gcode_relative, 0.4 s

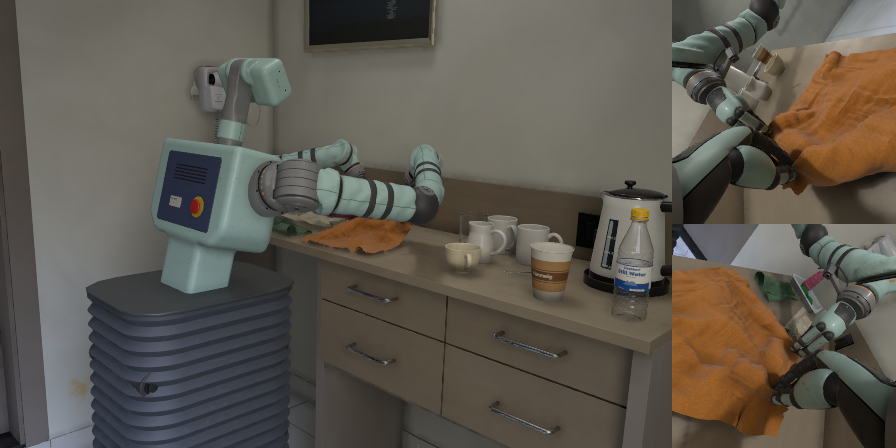R 623 -91 909, 15 0 -99, 0 100 0, 0, tips 13 41 104, 18 51 105, 3 48 106. L 612 24 908, 17 -1 -99, -4 100 -2, 0, tips 14 -40 104, 17 -51 105, 3 -44 106. Base. Camera -782 -1291 1259, 68 71 -20, 73 -69 2

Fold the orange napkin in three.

T1 G91 G1 X-2.7 Y0.1 Z5.7 A0.0 B-1.3 C0.4 S0.2
T2 G91 G1 X-2.6 Y-0.2 Z4.7 A0.5 B-0.2 C0.0 S0.0
